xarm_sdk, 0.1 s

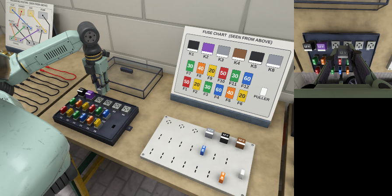R 625 134 102, 0 -1 -100, 2 -100 1, 27. Base. Camera 80 -411 675, 65 39 -65, 47 -88 -5
arm.set_servo_cartesian([624.6, 134.4, 102.0, 179.4, 0.2, 1.1])
arm.set_gripper_position(190)
base.move(0.0, 0.0, 0.0)

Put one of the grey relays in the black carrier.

arm.set_servo_cartesian([623.2, 159.4, 85.0, 179.7, 0.2, 1.1])
arm.set_gripper_position(0)
base.move(0.1, 0.0, 0.0)
